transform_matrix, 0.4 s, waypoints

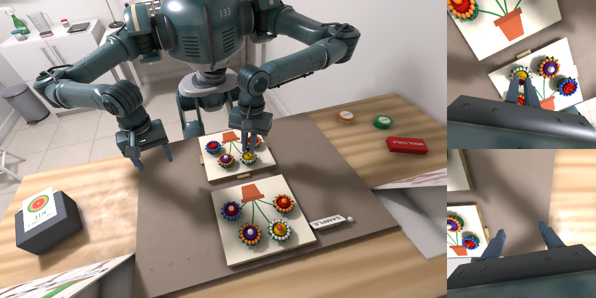R 462 -241 126, 0 0 -100, 18 -98 0, 70. L 464 29 96, 12 -9 -99, -61 -79 0, 12. Base. Camera 875 -102 568, -67 9 -74, 23 97 -9
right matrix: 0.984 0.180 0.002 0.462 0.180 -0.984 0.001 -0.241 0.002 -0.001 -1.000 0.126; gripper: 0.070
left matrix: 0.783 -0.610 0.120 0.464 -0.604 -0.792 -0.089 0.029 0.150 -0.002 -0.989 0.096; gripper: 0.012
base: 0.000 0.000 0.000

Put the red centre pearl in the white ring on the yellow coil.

right matrix: 0.984 0.180 0.002 0.462 0.180 -0.984 0.001 -0.240 0.002 -0.001 -1.000 0.126
left matrix: 0.783 -0.610 0.121 0.464 -0.604 -0.792 -0.091 0.029 0.152 -0.002 -0.988 0.077; gripper: 0.000
